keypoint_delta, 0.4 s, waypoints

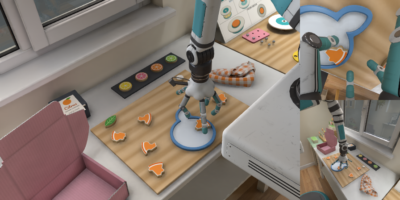R 99 862 892, 0 100 0, 94 0 34, 79, tips 0 -48 147, 112 -36 130, 28 38 147, -28 39 146, -110 -36 132. Base. Camera 926, -6 66 75, 100 10 0

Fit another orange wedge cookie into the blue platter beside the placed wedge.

R493500617511500580489498420t500500500i501499499m500500500r500499500l498499498 B500499500
